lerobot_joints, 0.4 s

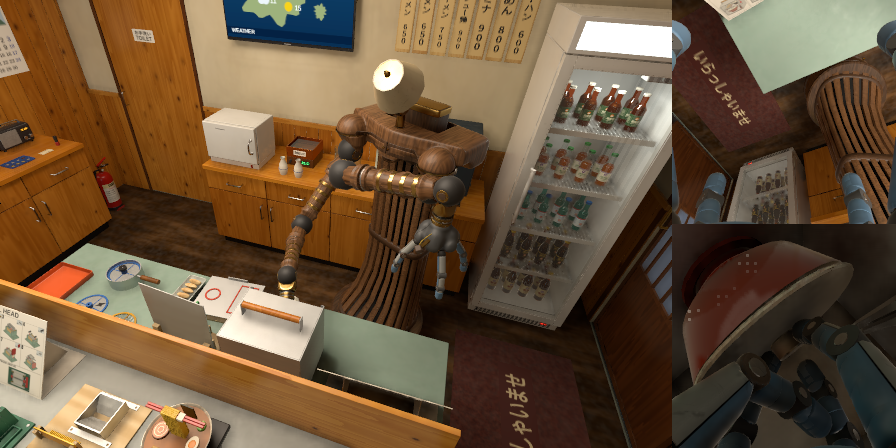R joints 12 39 -58 81 38 -42 -3, 834 204 109, 54 67 -51, 37 36 86, 0, tips 0 35 121, 24 1 185, 0 33 179, -21 3 185. L joints -21 109 66 110 -117 -104 44, 485 521 542, -1 0 -100, 77 -64 0, 195, tips 0 110 179, 110 0 179, 0 -110 179, -110 0 179. Torso joints 369. Base. Camera 1279 912 1319, -56 -58 -60, -74 68 3
{"right_j1.pos": 12.1, "right_j2.pos": 38.6, "right_j3.pos": -58.0, "right_j4.pos": 80.6, "right_j5.pos": 38.3, "right_j6.pos": -42.2, "right_j7.pos": -2.8, "right_grip.pos": 0, "right_thumb_x.pos": 0.0, "right_thumb_y.pos": 34.7, "right_thumb_z.pos": 121.5, "right_index_x.pos": 23.6, "right_index_y.pos": 0.7, "right_index_z.pos": 184.8, "right_middle_x.pos": -0.4, "right_middle_y.pos": 32.6, "right_middle_z.pos": 178.6, "right_ring_x.pos": -21.1, "right_ring_y.pos": 3.0, "right_ring_z.pos": 184.8, "left_j1.pos": -21.4, "left_j2.pos": 109.0, "left_j3.pos": 66.3, "left_j4.pos": 109.8, "left_j5.pos": -116.8, "left_j6.pos": -104.5, "left_j7.pos": 44.3, "left_grip.pos": 100, "left_thumb_x.pos": 0.0, "left_thumb_y.pos": 109.7, "left_thumb_z.pos": 178.9, "left_index_x.pos": 109.7, "left_index_y.pos": 0.0, "left_index_z.pos": 178.8, "left_middle_x.pos": 0.0, "left_middle_y.pos": -109.8, "left_middle_z.pos": 178.8, "left_ring_x.pos": -109.8, "left_ring_y.pos": 0.0, "left_ring_z.pos": 178.8, "t1.pos": 368.5, "forward.pos": 0.0, "left.pos": 0.0, "turn_left.pos": 0.0}

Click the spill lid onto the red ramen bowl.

{"right_j1.pos": 12.7, "right_j2.pos": 39.4, "right_j3.pos": -59.1, "right_j4.pos": 79.9, "right_j5.pos": 39.6, "right_j6.pos": -41.5, "right_j7.pos": -3.1, "right_grip.pos": 0, "right_thumb_x.pos": 0.0, "right_thumb_y.pos": 34.6, "right_thumb_z.pos": 121.6, "right_index_x.pos": 14.4, "right_index_y.pos": 0.5, "right_index_z.pos": 181.0, "right_middle_x.pos": -0.4, "right_middle_y.pos": 32.3, "right_middle_z.pos": 178.5, "right_ring_x.pos": -11.3, "right_ring_y.pos": 2.6, "right_ring_z.pos": 180.8, "left_j1.pos": -21.5, "left_j2.pos": 109.0, "left_j3.pos": 66.3, "left_j4.pos": 109.8, "left_j5.pos": -116.8, "left_j6.pos": -104.5, "left_j7.pos": 44.4, "left_grip.pos": 100, "left_thumb_x.pos": 0.0, "left_thumb_y.pos": 109.7, "left_thumb_z.pos": 178.9, "left_index_x.pos": 109.7, "left_index_y.pos": 0.0, "left_index_z.pos": 178.8, "left_middle_x.pos": 0.0, "left_middle_y.pos": -109.8, "left_middle_z.pos": 178.8, "left_ring_x.pos": -109.8, "left_ring_y.pos": 0.0, "left_ring_z.pos": 178.8, "t1.pos": 368.3, "forward.pos": 0.0, "left.pos": 0.1, "turn_left.pos": 0.0}
